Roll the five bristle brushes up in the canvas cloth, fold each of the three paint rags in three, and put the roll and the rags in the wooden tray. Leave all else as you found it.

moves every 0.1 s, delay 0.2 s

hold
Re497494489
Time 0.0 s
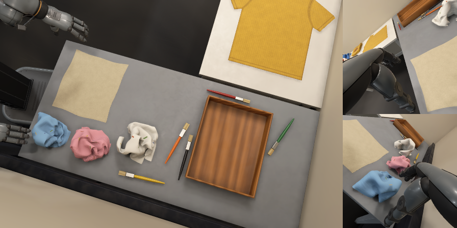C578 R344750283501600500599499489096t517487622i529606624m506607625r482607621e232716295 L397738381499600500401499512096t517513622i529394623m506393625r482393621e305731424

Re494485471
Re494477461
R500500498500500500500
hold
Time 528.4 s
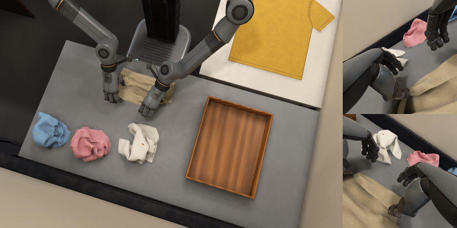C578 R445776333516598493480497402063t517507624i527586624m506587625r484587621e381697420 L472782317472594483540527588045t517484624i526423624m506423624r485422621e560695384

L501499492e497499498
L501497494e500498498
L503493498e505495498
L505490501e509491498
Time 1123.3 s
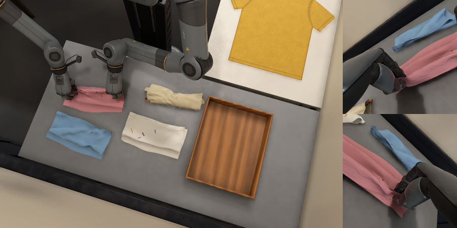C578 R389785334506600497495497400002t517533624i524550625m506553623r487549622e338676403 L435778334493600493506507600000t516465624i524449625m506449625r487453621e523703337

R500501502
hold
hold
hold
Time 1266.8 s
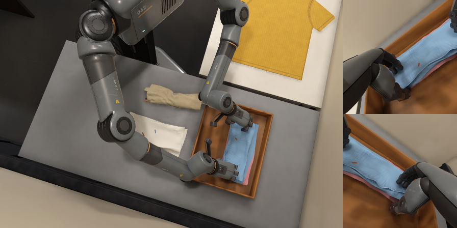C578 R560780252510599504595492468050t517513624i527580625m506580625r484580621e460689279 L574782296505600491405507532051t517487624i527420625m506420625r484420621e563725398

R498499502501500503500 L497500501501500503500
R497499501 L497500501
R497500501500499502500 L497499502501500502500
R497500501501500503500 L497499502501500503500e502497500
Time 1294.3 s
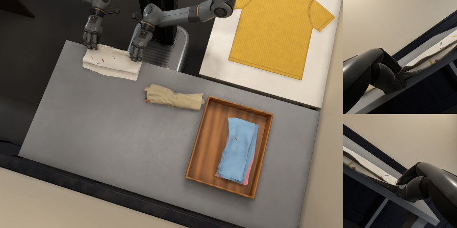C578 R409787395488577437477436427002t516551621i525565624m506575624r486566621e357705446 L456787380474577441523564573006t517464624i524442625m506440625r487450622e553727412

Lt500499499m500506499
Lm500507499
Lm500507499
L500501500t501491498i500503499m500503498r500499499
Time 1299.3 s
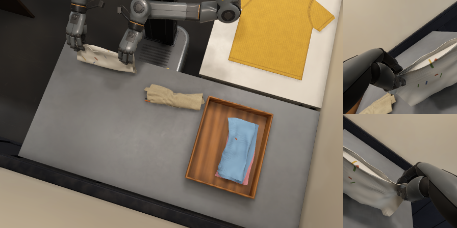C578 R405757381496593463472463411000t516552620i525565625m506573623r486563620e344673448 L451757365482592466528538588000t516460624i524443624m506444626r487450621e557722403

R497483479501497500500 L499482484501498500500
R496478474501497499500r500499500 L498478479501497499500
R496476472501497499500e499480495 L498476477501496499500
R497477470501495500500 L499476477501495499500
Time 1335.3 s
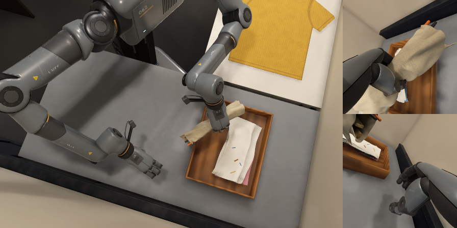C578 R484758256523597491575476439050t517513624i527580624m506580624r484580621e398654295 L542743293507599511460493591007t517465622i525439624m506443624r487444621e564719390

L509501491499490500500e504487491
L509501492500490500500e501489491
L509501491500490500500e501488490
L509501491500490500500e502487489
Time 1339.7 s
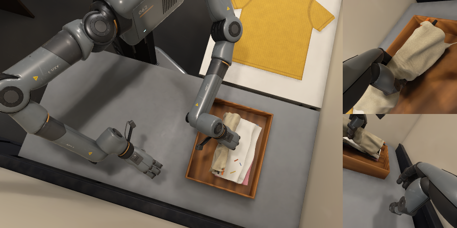C578 R484758255523597491575476439050t517513624i527580624m506580624r484580621e398654295 L557770277501599513411495544003t517462622i525441624m506445624r487445622e551709371

hold
Lr500503499
hold
L500500500
L499501500r500502499
L497503501501500501500
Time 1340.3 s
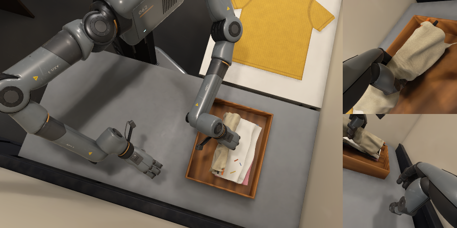C578 R484758255523597491575476439050t517513624i527580624m506580624r484580621e398654295 L557770277501599513411495544003t517462622i525441624m506445624r487445622e551709371

L496507502501500502500
L494509502501500502500e499500499
L493510502501500502500e500498498
L493509502501500502500e499498498
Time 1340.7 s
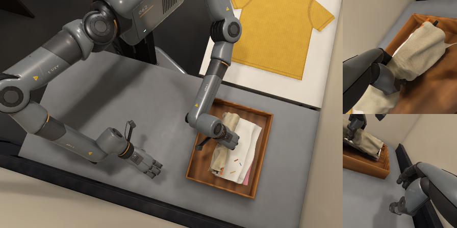C578 R484758255523597491575476439050t517513624i527580624m506580624r484580621e398654295 L556771277499599514411493544003t517462622i525441624m506445624r487445621e550710371

L493509503501500503500e499499499
L493509503501500503500e499499499
L494509503501500503500e500499498
L493508503501500503500e500499498
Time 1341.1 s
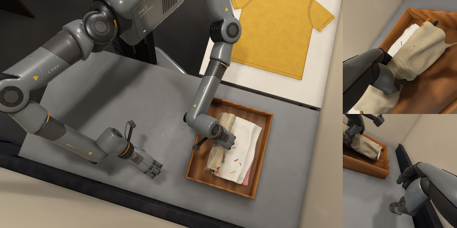C578 R484758255523597491575476439050t517513624i527580624m506580624r484580621e398654295 L553776278496599516411489544003t517462622i525441624m506445624r487445621e550709371

L493506503501499503500e500498498
L493505503501500502500e500498498
L493505503502500502500e499497498
L493505503501500503500e501498498
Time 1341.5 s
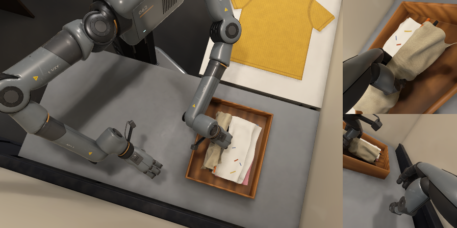C578 R484758255523597491575476439050t517513624i527580624m506580624r484580621e398654295 L550779279492598517411485543003t517462622i525441624m506445624r487445621e550709370

L493504502501500503500e501497499
L493504502501500502500e500497498
L493503503501500502500e500497498
L494502503501500502500r500503499e501497499
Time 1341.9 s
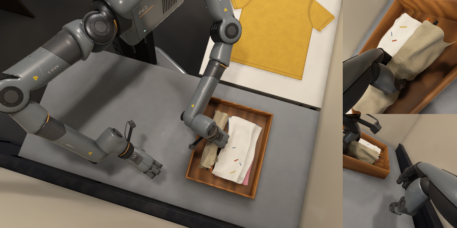C578 R484758255523597491575476439050t517513624i527580624m506580624r484580621e398654295 L546782280488597519412481543003t517462622i525441624m506445624r487445621e550707369

L496501502i499508498e502496498
L497501501501500501500m500503499e501496498
hold
Lt501489496i499508497
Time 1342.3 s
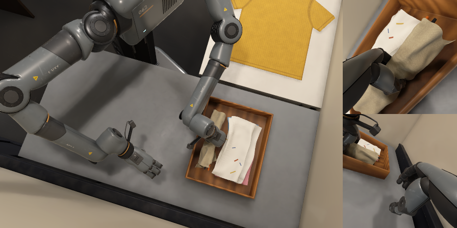C578 R484758255523597491575476439050t517513624i527580624m506580624r484580621e398654295 L544783281486597520412478543002t517462622i525441624m506445624r487445621e550706369

hold
hold
Lm500503499
hold
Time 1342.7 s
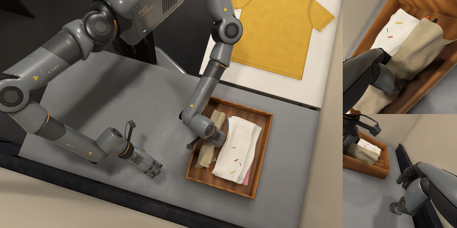C578 R484758256523597491575476439050t517513624i527580624m506580624r484580621e398654295 L543783282485597521413477543001t517461622i525442624m506445624r487446621e550706368

hold
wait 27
L501500500t501497499i500502499m500496500r500497500e502495498
L502500499t500513502i501488501m500487501r499486501e502493498
L503499499t500525502i502482501m500475501r498474501e502494498
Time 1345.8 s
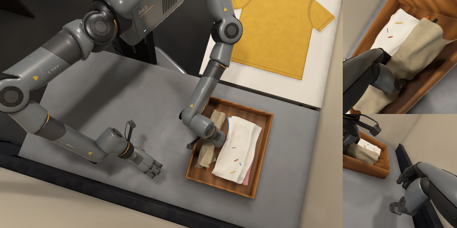C578 R484758256523597491575476439050t517513624i527580624m506580624r484580621e398654295 L543783282485597521413477543001t517461622i525442624m506446624r487446621e550706368

L503499500499500499500t499526501i502478500m500481500r498480499e503497499
L503499499i501486500m500485500
L502500499498500498500r499494499
L501501500498500498500t500502500m500496500
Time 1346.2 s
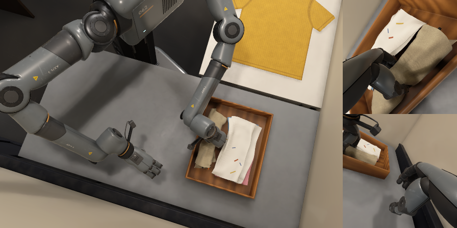C578 R484758255523597491575476439050t517513624i527580624m506580624r484580621e398654295 L544783281486597520412478543041t517482624i526425625m506424625r485424622e551703368

L501501500498500498500
L502500499498500498500
L502500500498500498500
L502500500498499498500
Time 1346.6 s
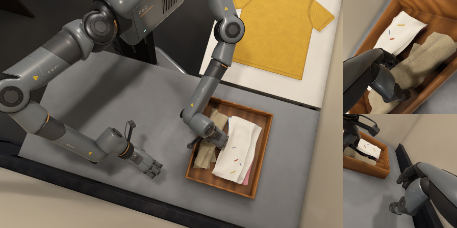C578 R484758256523597491575476439050t517513624i527580624m506580624r484580621e398654295 L545783281489598518412482544054t517489623i527418625m506418625r484418621e552704368

L502500500498499498500
L502500500497500499500
L502500499497500498500
L502500499498500498500
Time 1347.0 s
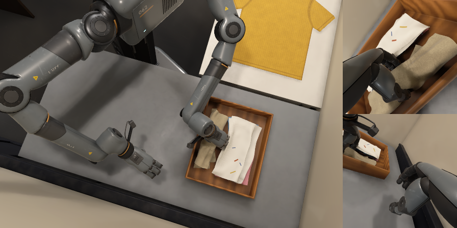C578 R484758256523597491575476439050t517513624i527580624m506580624r484580621e398654295 L546783280491599515411486543054t517488623i527418625m506418625r484418621e552704369

L502500500498500499500
L502500500497500499500
L502500500497500498500
L502501500
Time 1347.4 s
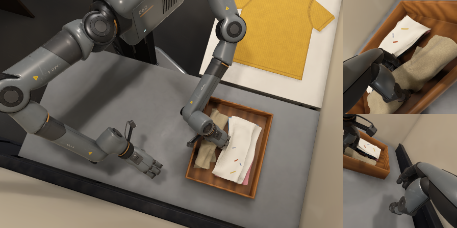C578 R484758256523597491575476439050t517513624i527580624m506580624r484580621e398654295 L547783280494599511411489544054t517489623i527418625m506418625r484418621e554704370

L502500499498500499500
L502500499498500499500
L501500500498500499500
L501500500
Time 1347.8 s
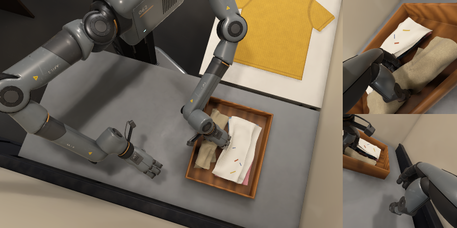C578 R484758256523597491575476439050t517513624i527580624m506580624r484580621e398654295 L548783279496600507411493544054t517489623i527418625m506418625r484418621e555705370

hold
hold
hold
hold
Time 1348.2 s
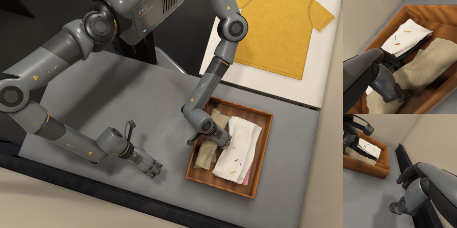C578 R484758256523597491575476439050t517513624i527580624m506580624r484580621e398654295 L549784279497600505411495544054t517489623i527418625m506418625r484418621e555705371

L500498500
L500496500
L500493500
L500490501
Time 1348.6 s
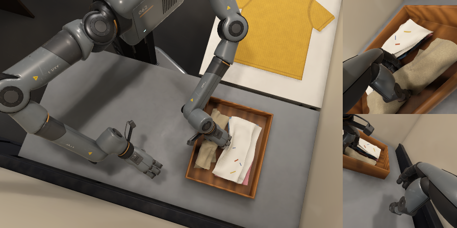C578 R484758256523597491575476439050t517513624i527580624m506580624r484580621e398654295 L549783279497600506411495544054t517489623i527418625m506418625r484418621e555705371

L499489501
L499489501
L499487500
L500485500499500500500e508490500
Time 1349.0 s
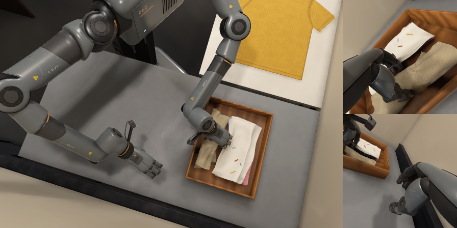C578 R484758256523597491575476439050t517513624i527580624m506580624r484580621e398654295 L548779279497600505411495544054t517489623i527418625m506418625r484418621e557704371

L499481501499500499500e509490501
L498477502498501499500e511491503
L498475503498501499500
L498476502498501499500
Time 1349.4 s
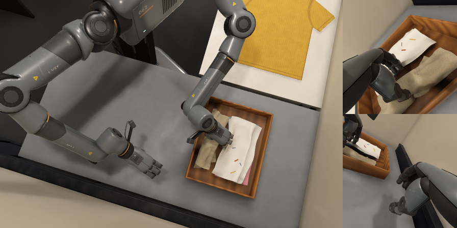C578 R484758255523597491575476439050t517513624i527580624m506580624r484580621e398654295 L548773280497600504411496544054t517489623i527418625m506418625r484418621e560700371

L499482502
L499488501499500500500
L499494500
L499498500
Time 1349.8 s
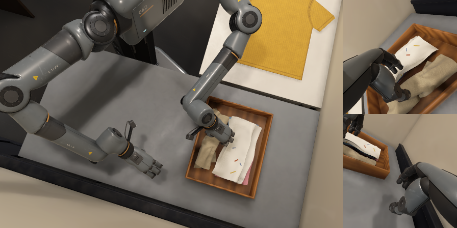C578 R484758256523597491575476439050t517513624i527580624m506580624r484580621e398654295 L547762280499600501411498546054t517489623i527418625m506418625r484418621e565697373

hold
hold
R499499501t500495500i500505500m500505500r499506500 L498498503500501500500t500505500i500495500m500495500r500495500
R499498501t500489500i501511500m500511500r499511500 L496495506500503500500t500511500i501489500m500490500r499489500
R498497501t500484500i501515500m500516500r499515500 L492491510500506500500t500516500i501485500m500485500r499485500
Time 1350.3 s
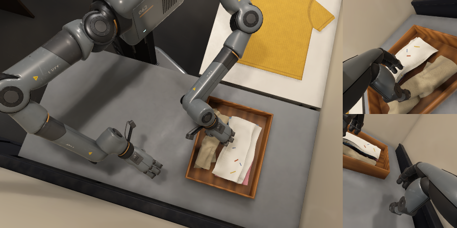C578 R484758256523597491575476439050t517513624i527580624m506580624r484580621e398654295 L547761280499600501411498546054t517489623i527418625m506418625r484418621e565697373

R498495501t500483499i502517500m500517500r499516500 L488488514500508500500t500517499i501484499m500483499r499484500
R497494501500501500500t500484498i501515499m500517500r499513500 L485485517500509499500t500514498i501488498m500485499r499487500e514492509
R496494501t500489498m500511500 L484484519500510499500i501492499m500491500e514491509
R496495501500501500500r499507500 L484485519500510500500r500495499e513494511
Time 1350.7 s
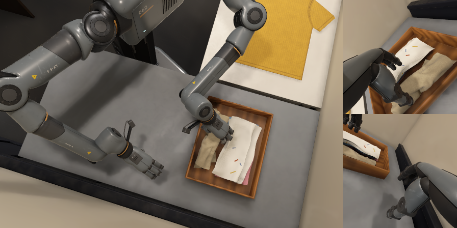C578 R483757256523597491575476438082t517498624i528597625m506596625r483596621e397653297 L544758284499600501415499553086t516504623i528402625m506402625r483402622e569696376

R497495501i500501500 L484488519500510500500e512495511
R497496501500501500500 L484491520500510499500e511494510
R497496501 L484494520500510499500
R496497501500501500500 L483496520500511500500
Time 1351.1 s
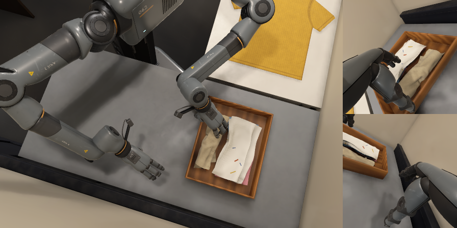C578 R481755256523597490574476437096t517487622i529606623m506607625r482607621e395652299 L536751293500600500424500565096t516512622i529394623m506393625r482393621e575693381

R497498501 L483498520500511500500
R498498501500501500500 L484498520499510500500
R497497501 L484498521499510500500
R496497501500501500500 L484498520500510500500e507496508
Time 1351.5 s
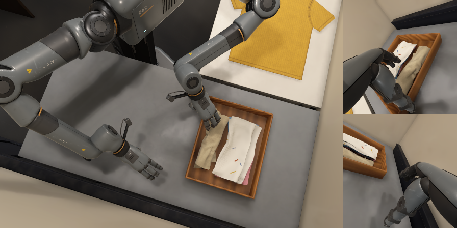C578 R480754256522597490573476436096t517487622i529605624m506607625r482608621e394651301 L530749300501600499434501575096t516512622i529394623m506393625r482393621e578692385

R497497501 L483498520500511500500
R497498501500501500500 L483497520499511499500
R497498501 L484498521500510499500
R497498501500501500500 L484498520500510500500
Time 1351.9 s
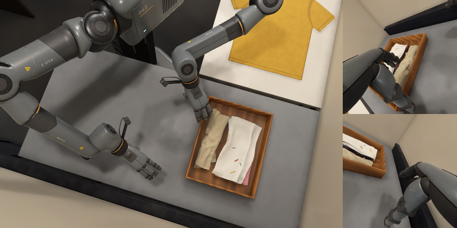C578 R478752257522597490573476435096t517487622i529605624m506607625r482608621e393650302 L522748310501600497449503586096t516512622i529394623m506393625r482393621e581691389

R497497501 L484498520499510500500e504496505
R497497501500501500500 L485498519500510500500
R498498501 L487498516500509500500
R499499500500501500500 L491499511500506500500
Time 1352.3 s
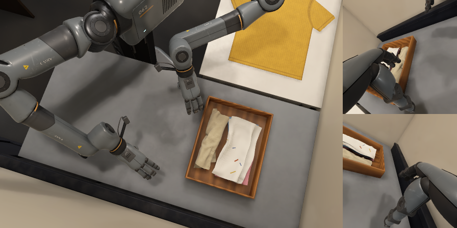C578 R477751257522597489572476434096t517487622i529605624m506607625r482608621e392649304 L515747319502600495463505593096t516512622i529394623m506393625r482393621e583690392

R499499500 L494499507500503500500
L497500504500502500500
hold
hold
